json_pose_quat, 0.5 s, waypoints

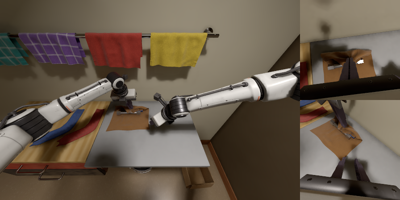R 506 -27 821, 41 30 -86, 61 -79 2, 36. L 616 128 821, 29 -10 -95, -2 -99 10, 2. Base. Head 0 42. Camera 154 0 1300, 74 0 -67, 0 -100 0
{"right": {"position": [0.506, -0.027, 0.821], "rotation": [0.076, -0.912, -0.316, -0.250], "gripper": 0.036}, "left": {"position": [0.616, 0.128, 0.821], "rotation": [0.051, 0.988, -0.003, 0.147], "gripper": 0.002}, "base": [0.000, 0.000, 0.000], "head": [0.002, 0.733]}

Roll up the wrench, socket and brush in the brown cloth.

{"right": {"position": [0.500, -0.030, 0.821], "rotation": [0.070, -0.938, -0.207, -0.270]}, "left": {"position": [0.613, 0.125, 0.813], "rotation": [0.035, 0.989, -0.002, 0.147], "gripper": 0.000}}
